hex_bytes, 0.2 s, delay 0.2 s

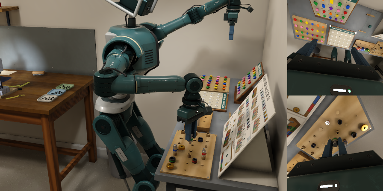R 170 572 1073, 1 100 -1, -70 0 -72, 19. L 455 312 1693, 0 100 0, -26 0 -97, 110. Base. Camera 655, 0 36 93, 100 1 0

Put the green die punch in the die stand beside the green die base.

7165EE74C800800800E48800800800800800800000800800800
